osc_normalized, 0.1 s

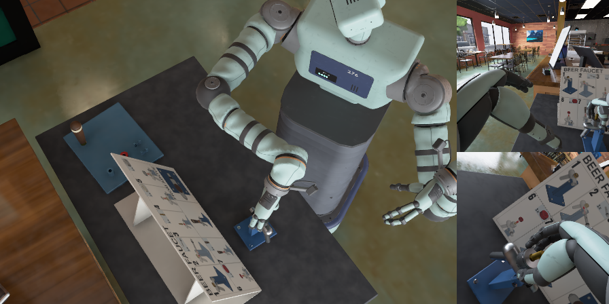R 575 15 143, 0 0 -100, 98 -18 0, 33, tips 10 16 104, 21 62 105, 4 61 105. L 457 269 331, 29 -73 -62, -95 -16 -26, 81, tips 13 10 103, 18 -89 104, 3 -89 105. Base. Camera 1080 175 1522, -41 -22 -89, -50 86 2

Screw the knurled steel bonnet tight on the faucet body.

[0.000, 0.000, 0.000, -0.007, 0.003, 0.325, 0.12, 0.005, 0.007, 0.000, 0.000, 0.000, 0.000, 0.000, 0.000, 0.000, 0.000, -0.003, 0.001, 0.000, 0.000, 0.000, -1.00, 0.000, 0.000, 0.000, 0.000, 0.000, 0.000, 0.000, 0.000, 0.000, 0.000, 0.000, 0.000]
